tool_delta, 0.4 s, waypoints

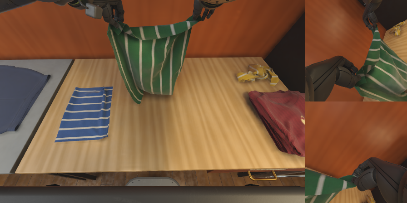R 132 170 441, 0 92 39, 30 -37 88, 0, tips 14 38 101, 18 49 105, 6 47 105, -11 43 102, -23 44 92. L -106 173 398, 0 94 34, -52 29 -80, 0, tips 15 -40 101, 18 -51 106, 2 -47 105, -11 -43 102, -24 -44 92. Base. Head 0 54. Camera 1380, 0 81 58, 100 0 0

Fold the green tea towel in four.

R505517457500500500501t504531478i498478489m498488494r500500500l500501500 L491486456500500500500t504469477i499526487m502512494r500499500 B500500500 E500500
